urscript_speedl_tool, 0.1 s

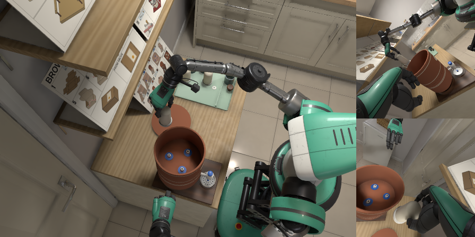R -61 1117 574, 1 100 1, -68 1 -74, 29, tips 15 16 124, 15 74 125, 7 45 63, -10 42 56, -22 41 51. L -45 1168 209, -11 95 29, -24 26 -94, 24, tips 15 -27 124, 23 -67 125, 6 -66 125, -10 -40 66, -22 -40 59. Base. Camera 1556, 0 90 43, 100 0 0

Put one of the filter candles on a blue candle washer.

speedl(in_tool([0.137, 0.123, -0.128, 0.01, 0.00, -0.36]), a=5) # right
rq_move(220) # right
set_thumb([0.000, 0.000, 0.000]) # right
set_index([0.000, 0.000, 0.000]) # right
set_middle([0.000, 0.000, 0.000]) # right
set_ring([0.000, 0.000, 0.000]) # right
set_little([0.000, 0.000, 0.000]) # right
speedl(in_tool([0.000, 0.000, 0.000, 0.00, 0.00, 0.00]), a=5) # left
rq_move(192) # left
set_thumb([0.000, 0.000, 0.000]) # left
set_index([0.000, 0.000, 0.000]) # left
set_middle([0.000, 0.000, 0.000]) # left
set_ring([0.000, 0.000, 0.000]) # left
set_little([0.000, 0.000, 0.000]) # left
set_base([0.000, 0.000, 0.00])
